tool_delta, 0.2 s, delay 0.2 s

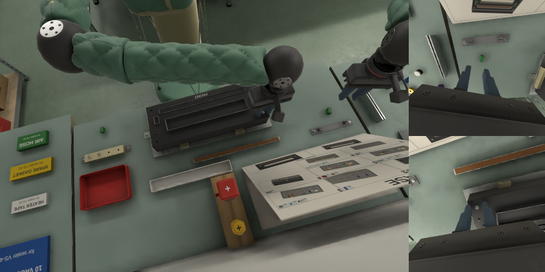R 139 585 292, 0 100 -1, -97 0 -24, 25. L 391 562 321, 0 100 0, -100 0 7, 28. Camera 665, -8 94 34, 100 8 0

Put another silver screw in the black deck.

R500504495500500500500 L500500500
